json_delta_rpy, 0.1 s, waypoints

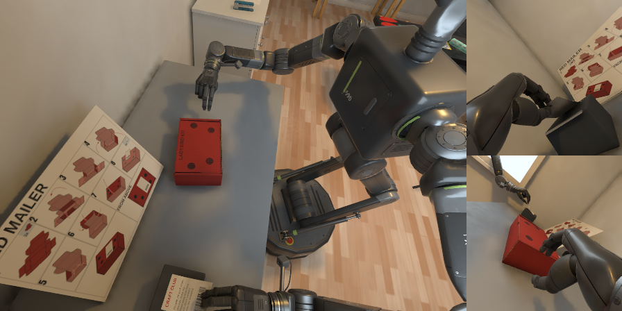R 484 -234 847, 17 55 -82, 24 78 58, 46, tips 15 16 125, 24 77 125, 6 78 125, -10 40 66, -21 39 60. L 544 414 877, 89 -8 -46, -44 16 -88, 0, tips 15 -42 124, 24 -54 126, 6 -54 125, -10 -40 60, -21 -40 54. Base. Camera 554 431 1503, -17 -54 -83, -98 15 10

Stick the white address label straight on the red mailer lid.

{"right": {"position": {"x": 0.3, "y": -0.8, "z": -0.2}, "rotation": {"roll": 0.1, "pitch": 0.0, "yaw": 0.0}, "thumb": {"thumb_x": 0.1, "thumb_y": -0.1, "thumb_z": 0.0}, "index": {"index_x": 0.1, "index_y": 0.1, "index_z": 0.3}, "middle": {"middle_x": 0.0, "middle_y": 0.1, "middle_z": 0.0}, "ring": {"ring_x": -0.8, "ring_y": 0.0, "ring_z": -0.4}, "little": {"little_x": 0.6, "little_y": -0.1, "little_z": -0.6}}, "left": {"position": {"x": 0.9, "y": 0.2, "z": 20.6}, "rotation": {"roll": -0.4, "pitch": 0.1, "yaw": 0.5}, "thumb": {"thumb_x": 1.2, "thumb_y": -6.1, "thumb_z": -2.3}, "index": {"index_x": -0.7, "index_y": 3.2, "index_z": -1.1}, "middle": {"middle_x": 0.5, "middle_y": 2.1, "middle_z": -1.2}, "ring": {"ring_x": 0.0, "ring_y": -1.1, "ring_z": -1.7}, "little": {"little_x": 0.0, "little_y": -1.0, "little_z": -1.6}}, "base": {"forward": 0.3, "left": -0.2, "turn_left": 0.0}}
